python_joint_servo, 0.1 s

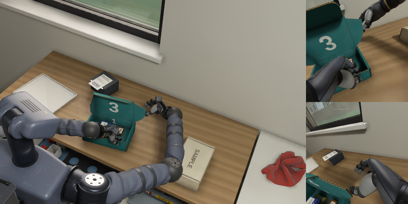R joints 69 39 -71 61 115 -42 9, 706 -171 904, -8 74 -67, 99 11 0, 47, tips 14 16 125, 23 78 126, 6 78 125, -10 40 66, -21 39 59. L joints 56 10 -76 102 21 -83 95, 509 -107 834, 5 -35 -94, -99 -11 -1, 0, tips 16 -40 124, 25 -51 125, 6 -51 124, -10 -43 56, -22 -41 51. Torso joints 632. Base. Camera -457 -553 2160, 68 21 -70, 36 -93 8
right.servo_j([1.209, 0.687, -1.235, 1.058, 2.014, -0.735, 0.163])
right.gripper.move(0.047)
right.move_thumb(0.014, 0.016, 0.125)
right.move_index(0.023, 0.078, 0.126)
right.move_middle(0.006, 0.078, 0.125)
right.move_ring(-0.010, 0.040, 0.066)
right.move_little(-0.021, 0.039, 0.059)
left.servo_j([0.985, 0.178, -1.330, 1.772, 0.361, -1.455, 1.656])
left.gripper.move(0.000)
left.move_thumb(0.016, -0.040, 0.124)
left.move_index(0.025, -0.051, 0.125)
left.move_middle(0.006, -0.051, 0.124)
left.move_ring(-0.010, -0.043, 0.056)
left.move_little(-0.022, -0.041, 0.051)
torso.move(0.632)
base.move(0.000, 0.000, 0.000)

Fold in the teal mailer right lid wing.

right.servo_j([1.209, 0.683, -1.233, 1.047, 2.018, -0.740, 0.155])
right.move_thumb(0.015, 0.016, 0.125)
left.servo_j([0.977, 0.172, -1.339, 1.755, 0.359, -1.445, 1.654])
left.move_thumb(0.018, -0.071, 0.108)
left.move_index(0.018, -0.033, 0.116)
left.move_middle(0.005, -0.041, 0.119)
left.move_ring(-0.010, -0.044, 0.055)
left.move_little(-0.022, -0.042, 0.051)
